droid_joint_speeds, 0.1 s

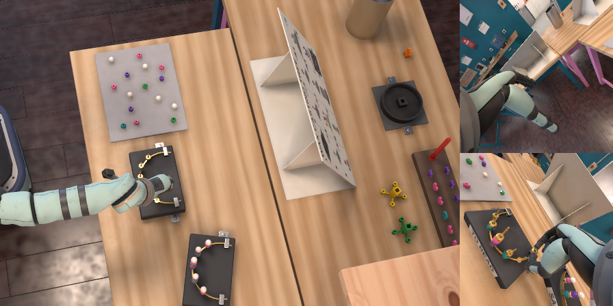R joints 47 97 -34 73 132 -66 -7, 547 -561 86, 0 0 -100, 98 22 0, 5, tips 15 26 90, 15 50 91, 6 37 59. L joints 108 75 -45 104 131 -128 98, 513 225 315, 0 0 -100, -100 0 0, 81, tips 13 10 103, 18 -89 104, 3 -90 105. Torso joints 162. Base. Camera 340 -1145 1874, 21 32 -92, 93 -34 9

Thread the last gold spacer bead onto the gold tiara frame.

[-0.15, 0.00, 0.01, 0.03, 0.01, 0.16, -0.11, 0.96, 0.000, 0.000, 0.000, 0.000, 0.000, 0.000, 0.000, 0.000, 0.000, 0.00, 0.01, 0.00, 0.01, 0.00, 0.00, 0.00, 0.00, 0.000, 0.000, 0.000, 0.000, 0.000, 0.000, 0.000, 0.000, 0.000, 0.000, 0.000, 0.000, 0.00]
